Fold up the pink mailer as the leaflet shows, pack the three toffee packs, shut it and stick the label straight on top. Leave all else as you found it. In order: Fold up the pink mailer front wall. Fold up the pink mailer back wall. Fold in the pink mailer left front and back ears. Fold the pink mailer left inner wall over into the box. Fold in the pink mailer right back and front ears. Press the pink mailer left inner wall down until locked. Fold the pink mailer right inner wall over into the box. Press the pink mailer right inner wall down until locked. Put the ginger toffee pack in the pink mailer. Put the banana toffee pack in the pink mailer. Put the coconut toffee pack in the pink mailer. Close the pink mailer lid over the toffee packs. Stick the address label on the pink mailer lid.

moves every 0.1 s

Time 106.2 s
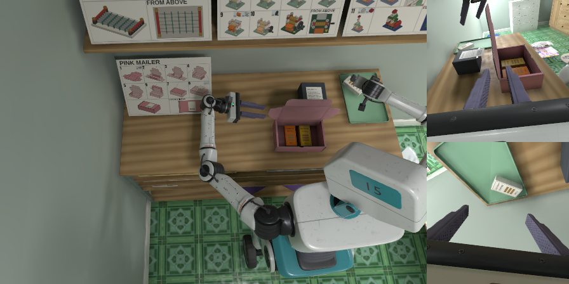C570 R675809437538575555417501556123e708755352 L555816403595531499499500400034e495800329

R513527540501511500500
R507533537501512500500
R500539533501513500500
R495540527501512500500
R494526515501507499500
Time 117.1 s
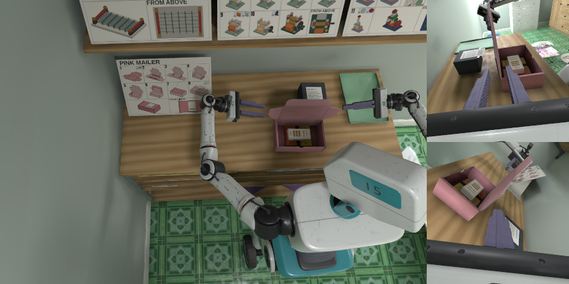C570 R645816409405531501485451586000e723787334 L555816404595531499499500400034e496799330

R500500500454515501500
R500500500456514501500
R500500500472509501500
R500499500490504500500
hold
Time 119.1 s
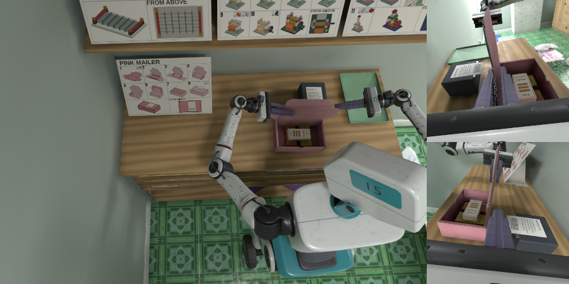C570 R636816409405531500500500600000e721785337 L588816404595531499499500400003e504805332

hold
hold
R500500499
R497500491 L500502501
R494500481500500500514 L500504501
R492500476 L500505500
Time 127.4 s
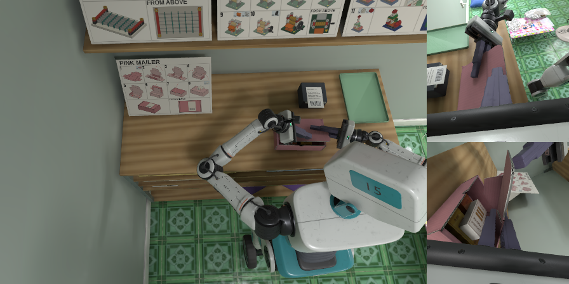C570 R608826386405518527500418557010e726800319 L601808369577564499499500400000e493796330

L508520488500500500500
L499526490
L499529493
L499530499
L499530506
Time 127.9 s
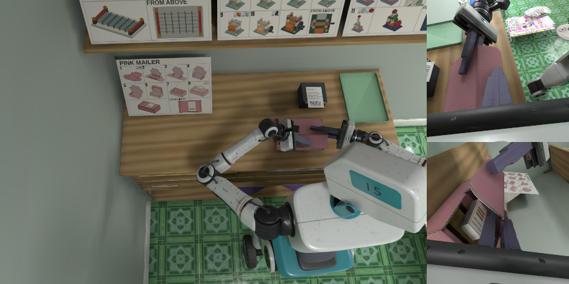C570 R608826386405518527500417556010e726800318 L602820366577563499499500400000e492802325

L498528514
R500500500499500500500 L498526517
R499502499503500500500e500500499 L499523513
R499505497508500500500e499506495 L499519507
R499507495510499500500e497514489 L499515503
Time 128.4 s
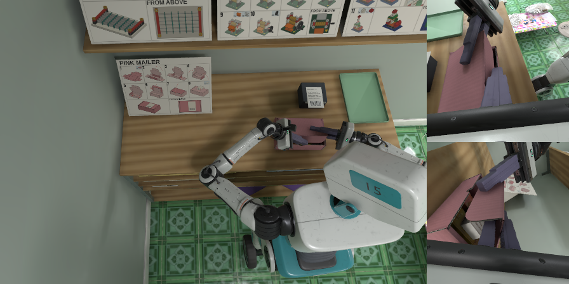C570 R608827386406515529501413549010e726801317 L602831371577564498498499400000e495806325

R499507493511498500500e494519486 L498513501
R499509493513498500500e492523482 L498509499
R499510493514498500500e489526481 L498506497
R499508494509498500500e492519486
R499504495504498500500 L499499502
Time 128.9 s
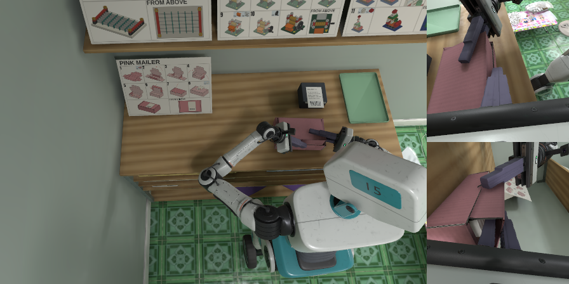C570 R608831385406510532500405532010e722812309 L602835369577564499499499400000e494808323

hold
hold
hold
L480493498501501506500
L461489495501502512510
L450491496501501516507
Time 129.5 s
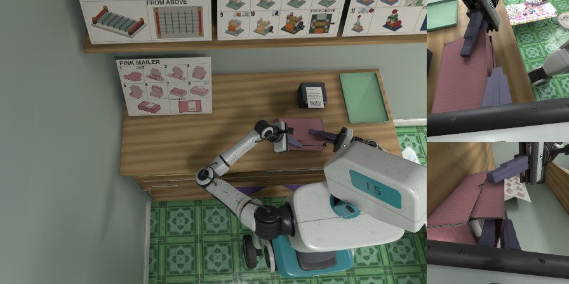C570 R607831384405510531500405531010e722812309 L594832368571571498498500400000e490803322

L447496500501501518508
L445499503500501519500
L448500507500500519527
L465501520500500518500
L484502533500500517540
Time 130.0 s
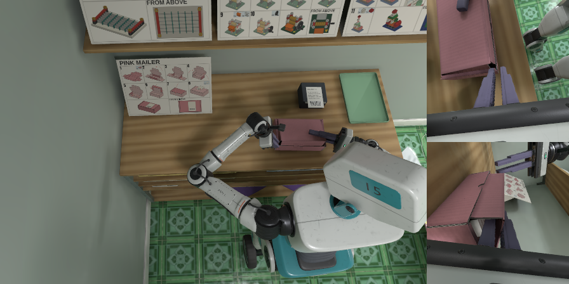C570 R607831383405510530500405531010e722812309 L568831372544590499498500400023e485791324

L499506535500500515527
L507511529500500512500
L507516517
R500501500500500500510 L505519506501500502500
R500501500500500500508 L502513500
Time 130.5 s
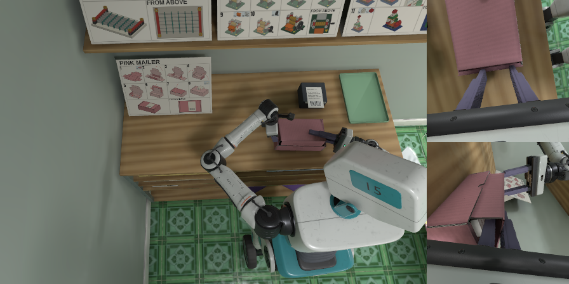C570 R607831383405510530500405531010e722812309 L570837384528596499497500400049e497789335

hold
L501509499
hold
R500500501500500500497
hold
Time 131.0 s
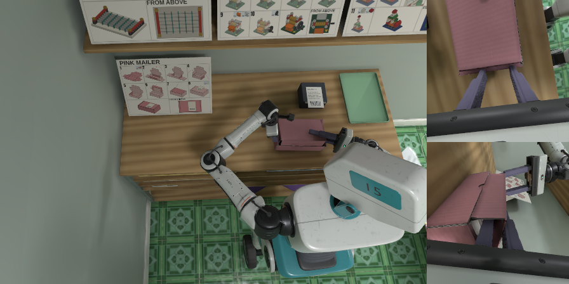C570 R607831383405510530500405531015e722812309 L570837384528596500497501400049e496789335

hold
R502500500
R511498497e503500488
R523497493e505500477
R532496491500500500503e507498471
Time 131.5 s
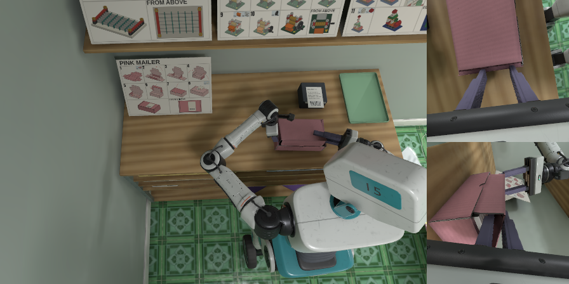C570 R614830381405510530500405531015e723812304 L570837384528596500497501400049e496789335

R535496490e506497469
R536498489e504498469
R535497490499500500500e502499471 L499507499499500501497
R525496495493502498500e506492481 L497494498499500500500
R514495500487505496500e512480494 L496479496500500498467
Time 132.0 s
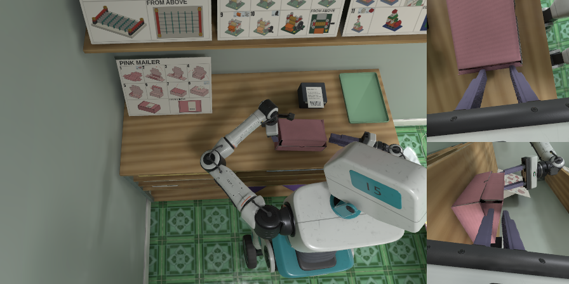C570 R631828377406515532498408538018e726810289 L570835384529596499497500400050e496789335

R510493502485506495500e517469503 L497466493500500491500
R510493502484506495500 L501464488499500485460
R510494502484507495500 L512471488499500485467
R510494502484507495500 L525479490500500488500
R510494502484506496500 L538491493
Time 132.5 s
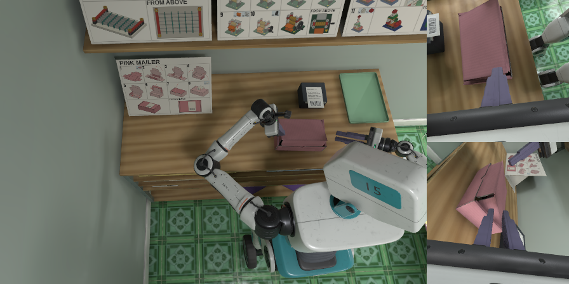C570 R636824378413535536496424564018e736788293 L576820378549587499498500400000e491788331

R509494502484506496500 L543502497499500498500
R509494502484506495500 L530515499
R508494501484506495500 L513526500
R509494502484506495500 L503529500
R510494503484506495500 L501527501
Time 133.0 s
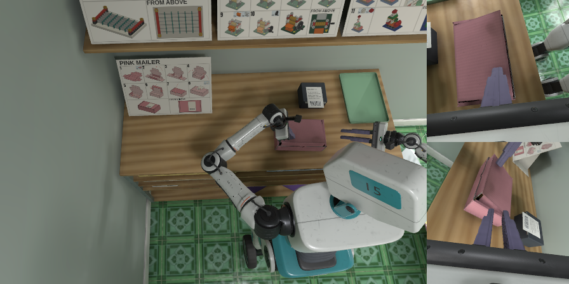C570 R641821379421553532499447585018e738775297 L587830378550587498497499400000e498793335

R511494503484507495500 L500527501
R510495502485507495500 L499525501501500500500
R506497501490504497500 L499515500
hold
hold
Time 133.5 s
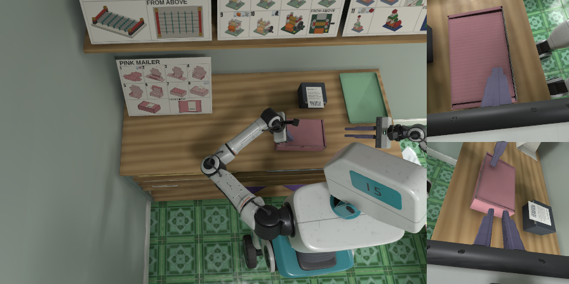C570 R645819379427562527503463593018e738772301 L588836378551586499497501400000e497796332

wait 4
R499501501
hold
hold
R500500501
hold
L499501500
L498488500
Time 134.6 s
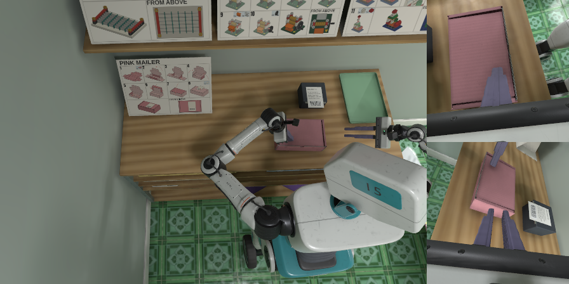C570 R644819379427562527503463593018e738772301 L588836378551586499497501400000e497796333

L497473500
L498465500
L498474499
L499488499
hold
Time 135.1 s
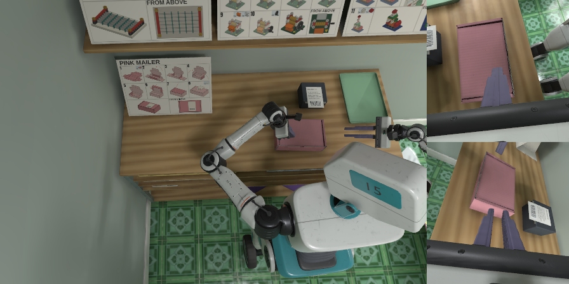C570 R644819380427562527503463593018e738772301 L586824378550587499497500400000e497791335

hold
hold
R501500501500501501500
R503500503498502501500
R507500506496505502500
R510500509495507503500e500508495
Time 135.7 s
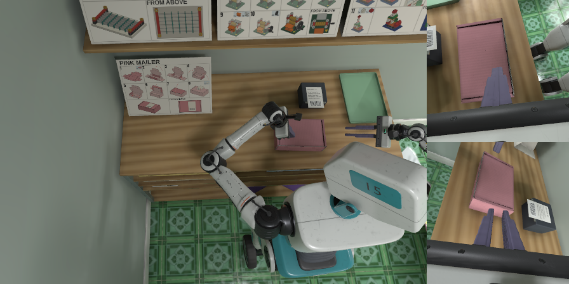C570 R646819381427562528507466594018e738772300 L586824378550587499497500400000e497791335

R513500511493510504500
R516500513491512506500
R518501514490513507500e499513494
R518501516488514509500e499516495
R518501517486516511500e498516497
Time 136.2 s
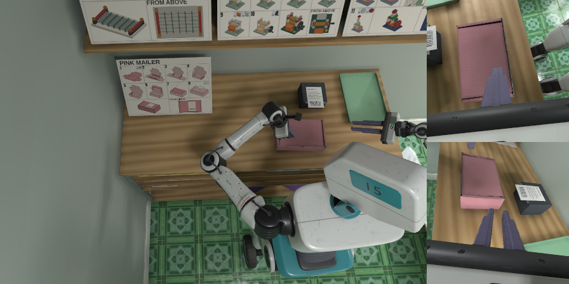C570 R655819388426558534531485594018e738778298 L586824378550587499497500400000e497791335

R517502517485516512500e497519498
R515503516484516513500e495522500
R513503517482516515500e494523503
R509504517481515516500e493523507
R504504517480513517500e492523510
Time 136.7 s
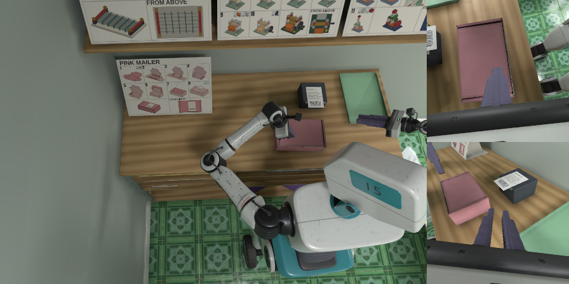C570 R662821397423550539556526578018e735790299 L586824378550587499497500400000e497791335

R499504517480512517500e490522514
R494503517480510517500e489521516
R489502516479508517500e488519520
R485501516479506516500
R482500516480504515500
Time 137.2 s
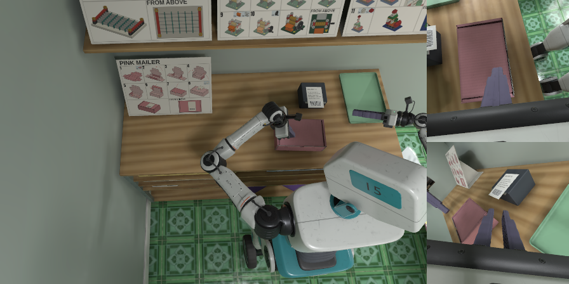C570 R658822407414538534551571549018e729801309 L586824378550587499497500400000e497791335

R479498515480503514500
R477496513481502511500
R476495512482500509500
R477494511484500508500e487501524
R478493509485499507500e489498522
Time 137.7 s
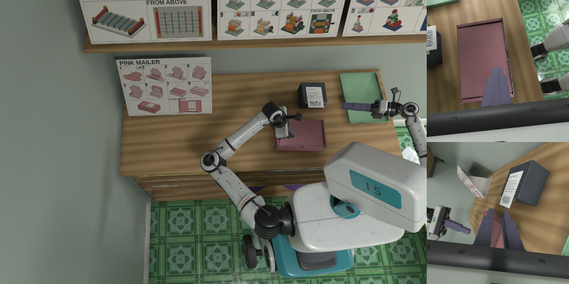C570 R645820414408530524535592518018e720805324 L586824378550587499497500400000e497790335

R480493508487499505500e490497521
R482493507489499503500e490497518
R485494505491499502500e492496515
R488495504492499502500e493497512
R491496503494499502500e495498509
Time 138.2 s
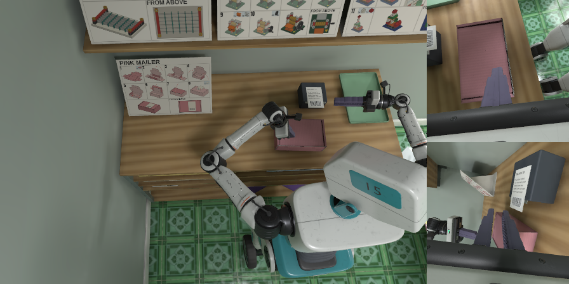C570 R636816417405528515528596499018e715804333 L586824378550587499497500400000e497791335

R494497502497500501500
R498499501499500500500
hold
R500500500
hold
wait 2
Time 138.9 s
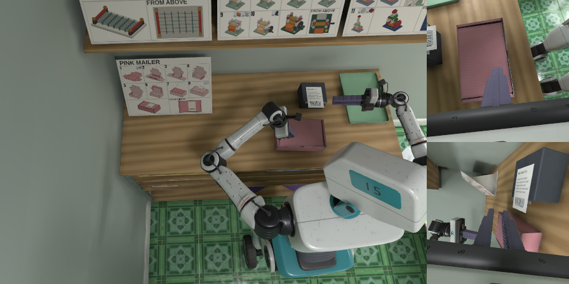C570 R634816418405527514527596496018e714803335 L586824378550587499497500400000e497791335

hold
hold
hold
R501499499500500500508
hold
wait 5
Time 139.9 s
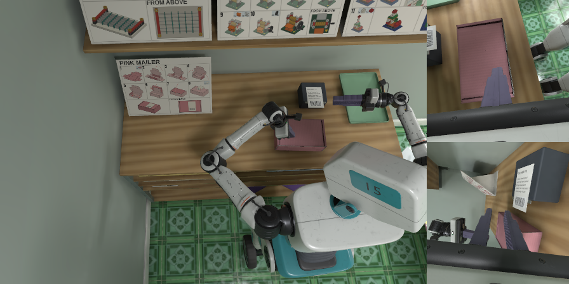C570 R635815417405527514527596496026e715803335 L586824378550587499497500400000e497791335

R501519499501500505500
R501538499501500510500
R497543501501500510500
R491535503501500507500
R484521503
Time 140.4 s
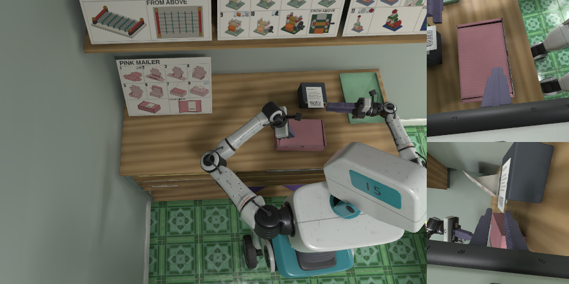C570 R632833418402514514514599498026e707813334 L586824378550587499497500400000e497791335

R479509503
R476504504
R477504504
R486502502
hold
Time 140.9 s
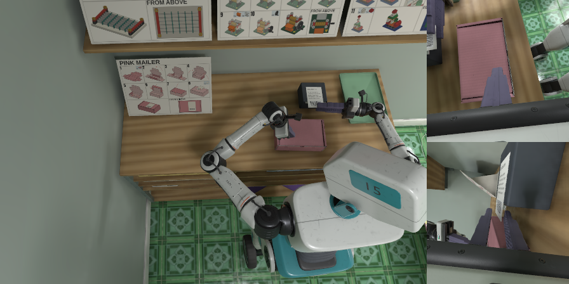C570 R622835419402514514514599498026e702816336 L586824378550587499497500400000e497791335

R500500500
R500500500500501500474
R500500500
hold
hold
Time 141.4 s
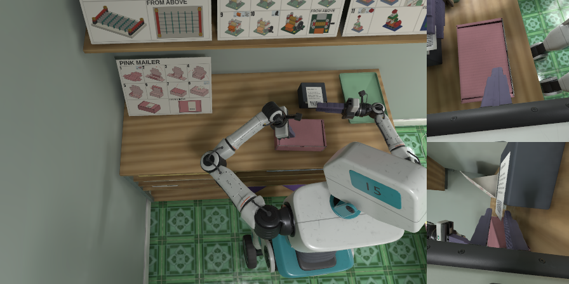C570 R622835419402514515514599498016e702816336 L586824378550587499497500400000e497791335

hold
hold
R500500500
R500492501
R500482501
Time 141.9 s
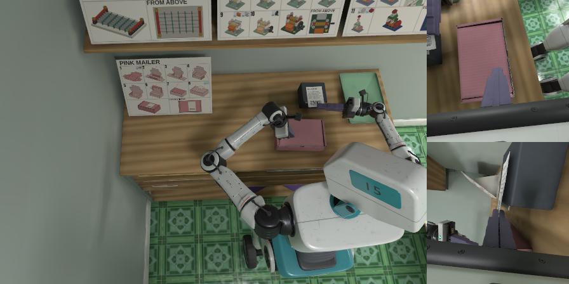C570 R622832420402514515514599498000e703815336 L586824378550587499497500400000e497791335

R500474501
R500472500
R500470499
R500470499
R500481499
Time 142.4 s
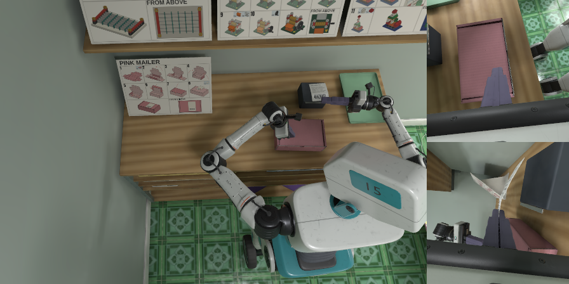C570 R622816419402514515514599498000e707810337 L586824378550587499497500400000e497791335

R500493500
hold
R500500500
R500501496 L500500500501503500500
R502504481500500501500 L500500501510518500500
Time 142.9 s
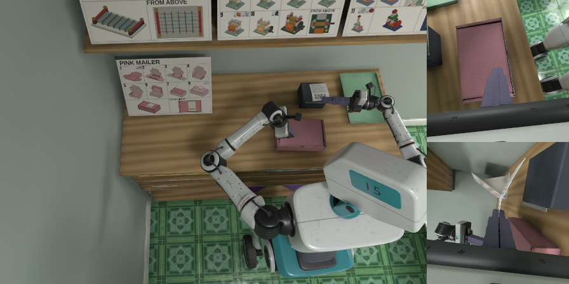C570 R622816418402514515514599498000e708810336 L586824378550587498492503400000e497791335

R504506464501500502500 L500500500519533499500
R504507456501500503500 L500500500523540499500
R501506455 L500500500524541499500
R496505455500499502500 L500500500524542499500
R491503456500499503500 L500500500524542499500
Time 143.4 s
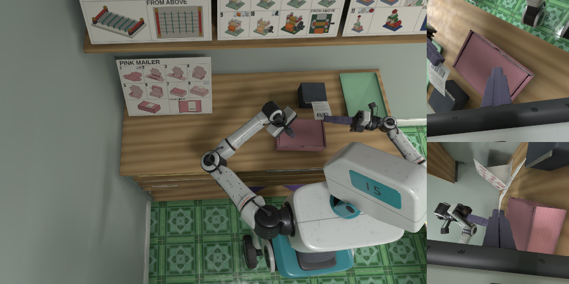C570 R622819394402510516510599498000e720811317 L586824378550587498428540443000e497791335

R486501458500500503500 L500500500524541499500
R481500461501500503500 L501499502523538501510
R474500467 L507494510517525507509
R469502475500499503500 L515489519510510514516
R466504487500500503500 L518486523507503517500
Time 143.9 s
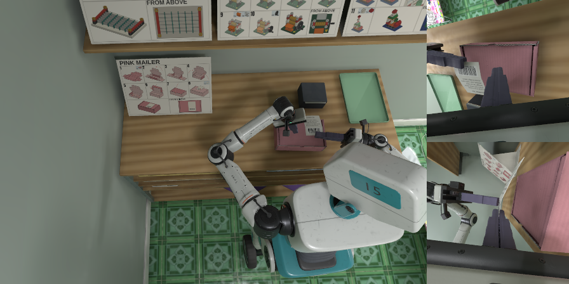C570 R609820376401505516505600499000e723812306 L591820383538593503407538496000e504786342

R467505496500500502500 L518485523507501518524
R479502500 L517485523507501517500
L518485524507501517524
R500501500500500500500 L518485524508502517500
L517486522508502516500
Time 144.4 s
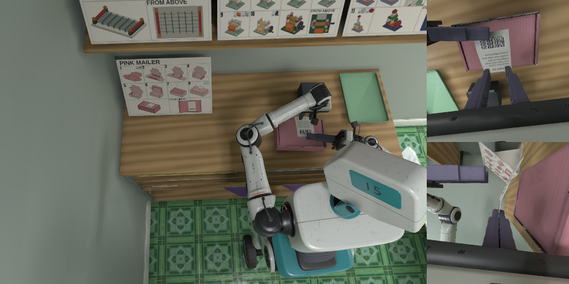C570 R601821376401504516503600499000e718817309 L600812396506599515400505502032e530768353

L510491513505501510500
L503497504502500503500
hold
hold
R502510498500499500500e495506494 L501511499
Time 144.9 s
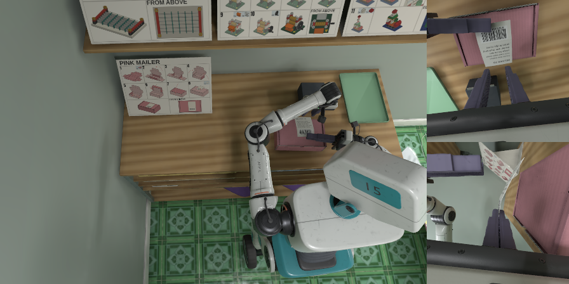C570 R601822376401504516504600500000e718817309 L602811399500598518400500502032e537764354

R504520496500498500500 L501521498
R502522496 L501525497
R501518496 L501525498
R500514496 L501525497
R500511495 L501524497
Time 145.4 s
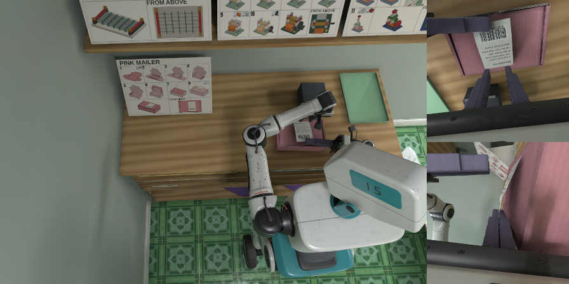C570 R602832373401503514503600499000e715821305 L603825397500598517400500502032e536771354

R500507496 L500524497
R500502499 L500523497
L500521498
L500517499
L500514499
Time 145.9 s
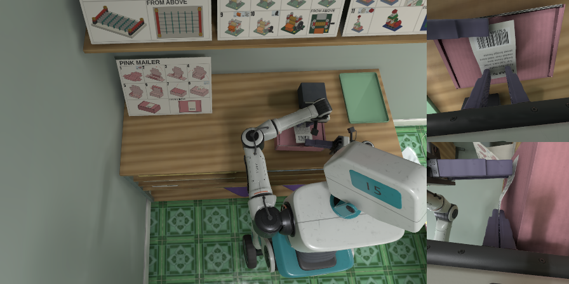C570 R602833373401504514504600499000e715822304 L602836396500598517400500502032e534777353

R500500500500500500510 L500511499
R500500500500500500508 L500509500
L500509500
hold
R500502499
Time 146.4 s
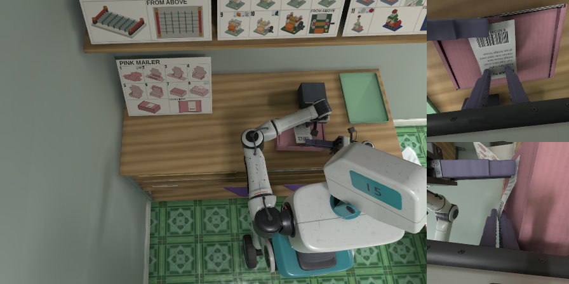C570 R602832373401504514504600500006e715822304 L603836396500598518400500502032e534777353

R501501493
R501501485
R502500481
R505499482500500500514 L500508500
R516491485 L500501500
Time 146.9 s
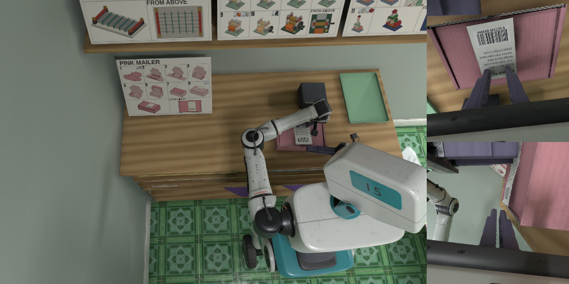C570 R605832364401504515504600500006e718819298 L603836396500598518400500502032e534777353

R529483487500500501527 L500495497
R535480487 L499493482e493502499
R535479487500499500528 L499496470
R534478488 L499507478
R534479488500500501513 L500515492
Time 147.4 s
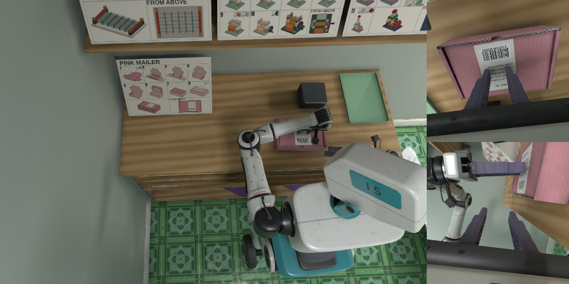C570 R623821357401505514505600500057e730803288 L602836387500598518400500502032e531779352

R535479487e507479472 L500512499
R533481488 L500507500
R521488494 L500501500
R507496499500499501500 L500494497
L499492482
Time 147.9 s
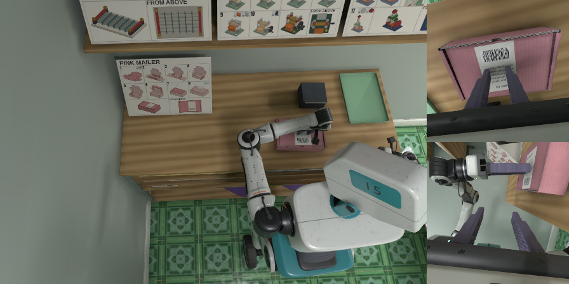C570 R634814353401504514504600500060e732796277 L602835385500598517400500502032e531779352

L499496468
L499507476
L499515492
L500512500
L500505500
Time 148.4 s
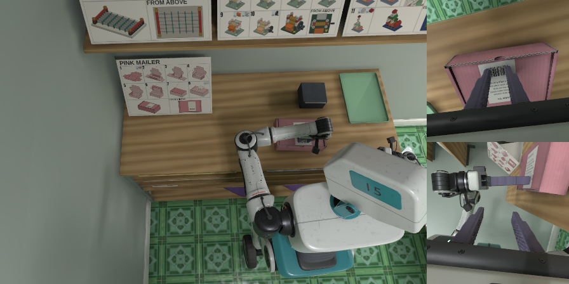C570 R634814353401504514504600500060e732796277 L602837377500598518400500502032e529780352

L500495500
L498483499499500500507
L488475495
L475475489500500500514e475479497
L469476487e468479494
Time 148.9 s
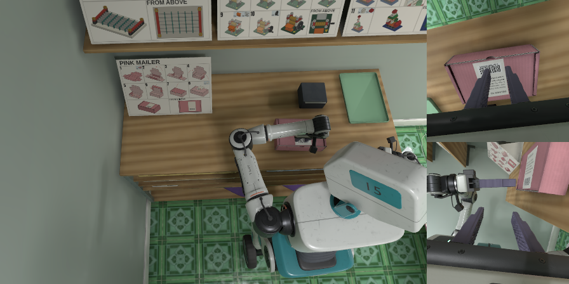C570 R634814353401504514504600500060e732796277 L595827374501598518400500502040e523774351

L469476486500500500521e469479492
L469476486e469477490
L469476486499500501507e469471487
R500500500 L469476486
L471477487
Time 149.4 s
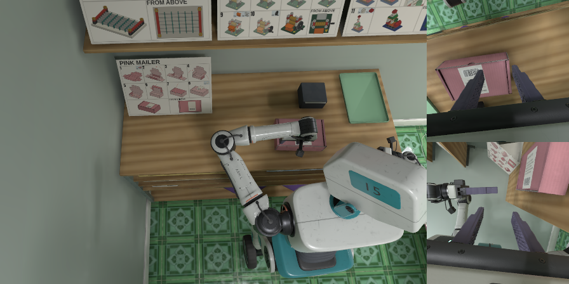C570 R635814353401504514504600500060e732797277 L578813366501598518400500502060e506762345

L482485492
hold
hold
hold
hold
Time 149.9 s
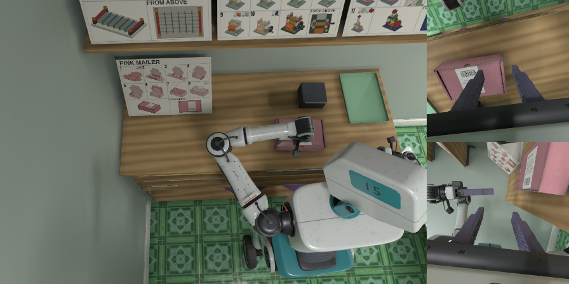C570 R634814353401504514504600500060e732796277 L575811365500598517400500502060e502760343

hold
L500500500
hold
hold
hold
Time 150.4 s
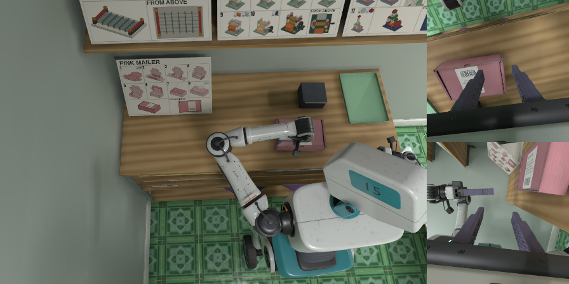C570 R634814353401504514504600500060e732796277 L575811365500599517400500502060e502760343

done
